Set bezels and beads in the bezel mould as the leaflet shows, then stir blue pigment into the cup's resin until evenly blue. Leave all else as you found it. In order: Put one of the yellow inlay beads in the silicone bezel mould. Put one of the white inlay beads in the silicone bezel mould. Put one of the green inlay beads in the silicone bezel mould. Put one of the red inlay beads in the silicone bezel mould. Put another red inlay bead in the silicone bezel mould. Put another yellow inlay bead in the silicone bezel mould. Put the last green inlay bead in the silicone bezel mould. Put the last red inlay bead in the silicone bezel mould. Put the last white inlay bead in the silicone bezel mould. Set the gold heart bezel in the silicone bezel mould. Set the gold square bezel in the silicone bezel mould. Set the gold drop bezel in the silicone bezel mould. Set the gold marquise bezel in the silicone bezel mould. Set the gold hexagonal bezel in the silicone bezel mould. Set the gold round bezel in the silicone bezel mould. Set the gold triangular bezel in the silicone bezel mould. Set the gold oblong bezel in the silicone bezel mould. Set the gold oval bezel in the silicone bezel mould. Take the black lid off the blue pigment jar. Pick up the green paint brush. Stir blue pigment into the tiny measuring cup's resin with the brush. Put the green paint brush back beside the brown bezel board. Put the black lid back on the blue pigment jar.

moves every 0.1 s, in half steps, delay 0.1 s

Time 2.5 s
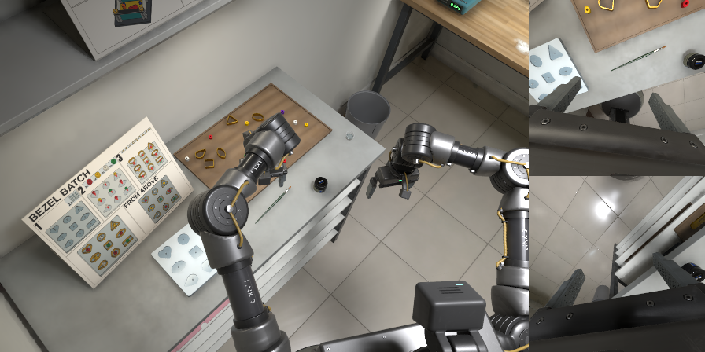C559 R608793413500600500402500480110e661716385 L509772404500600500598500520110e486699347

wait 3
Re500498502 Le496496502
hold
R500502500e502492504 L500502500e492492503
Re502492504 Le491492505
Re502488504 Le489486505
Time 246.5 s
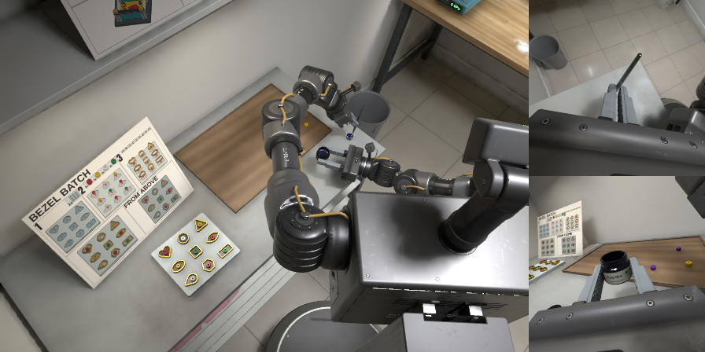C559 R558794448405500530530500595041e667758394 L591793481564577508513500401005e521721422

hold
L497500508
L491500511
L488500501
L490500485
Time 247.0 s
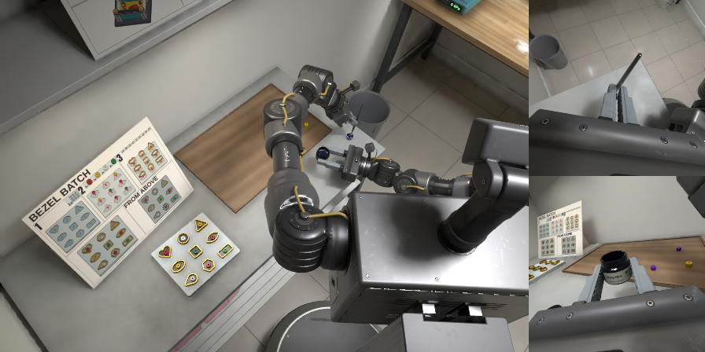C559 R558794448405500530530500595041e667758394 L590793483564577508513500401005e521720422

L506500485
L519500496
L515498514
L496498520
L483500504
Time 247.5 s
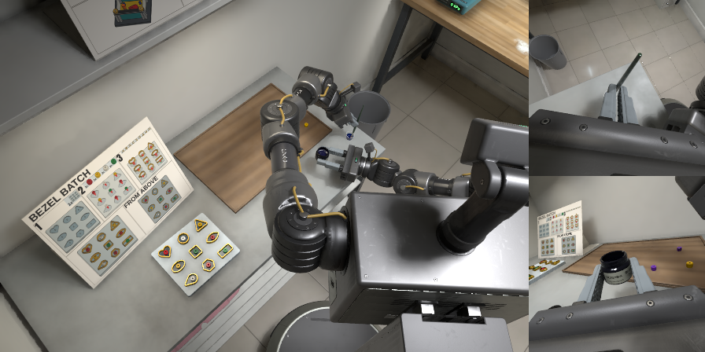C559 R558794448405500530530500595041e667758394 L591793482564577508513500401005e523720422

L486502482
L502500482
L517498496
L515498514
L498500520
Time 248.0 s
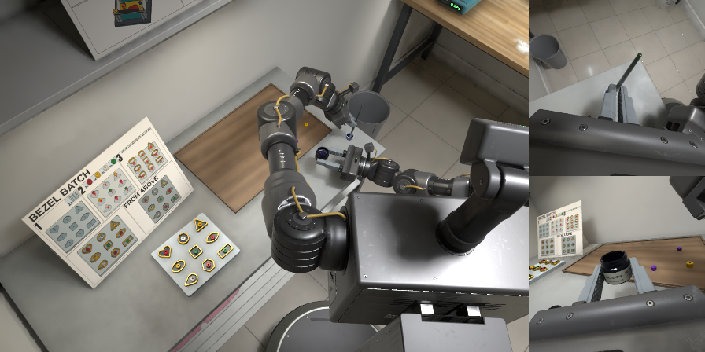C559 R557794448405500530530500595041e667758394 L591793481564576508513500401005e522721422

L483500504
L484500482
L500500482
L519498496
L517498514
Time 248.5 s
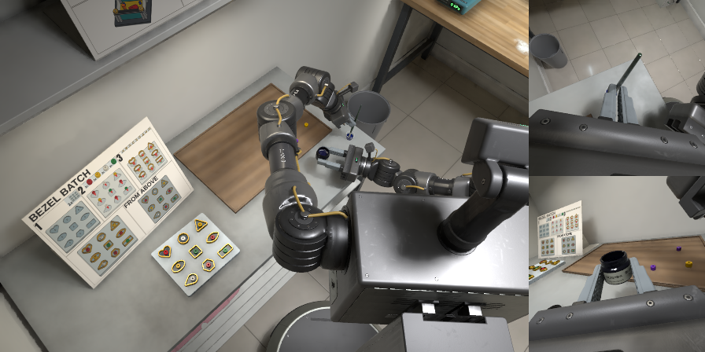C559 R557794448405500530530500595041e667758394 L590793480564576509513500401005e520722421

L498500520
L483500504
L484502482
L500500482
L519498496
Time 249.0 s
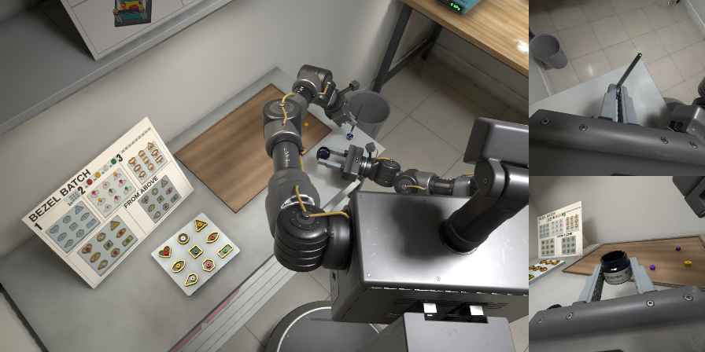C559 R558794448405500530530500595041e667758394 L589794481563577509513500401005e519722421

L517498512
L498500520
L483500504
L484500484
L500500482
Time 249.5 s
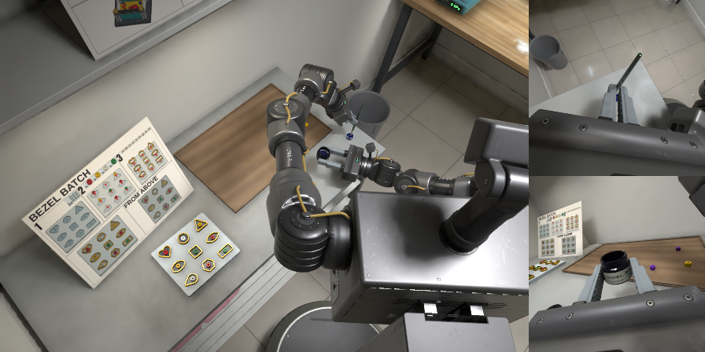C559 R558794448405500530530500595041e667758394 L590794482563577508513500401005e520722421

L519498496
L517498512
L498500520
L481500504
L484500482
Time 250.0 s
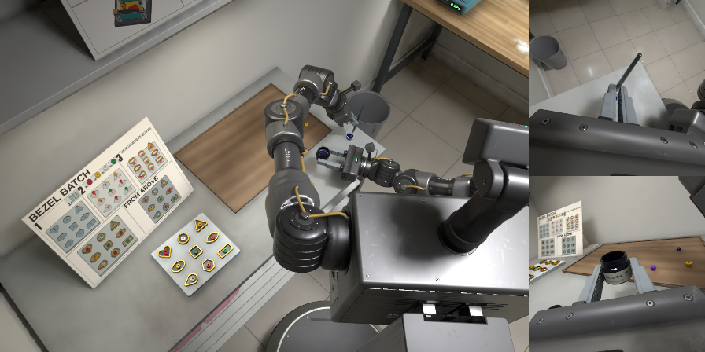C559 R559794448405500530530500595041e667758394 L591793483564577508513500401005e523721422

L500500482
L519498496
L517498514
L500500520
L483500504
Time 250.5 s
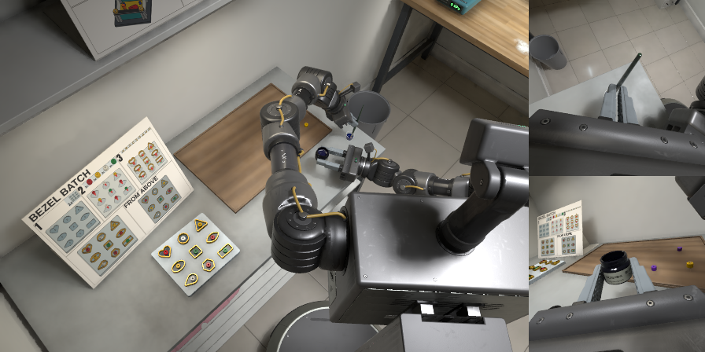C559 R558794448405500530530500595041e667758394 L591793482564577508513500401005e523721422

L484500484
L500498482
L519498494
L517500512
L498502520
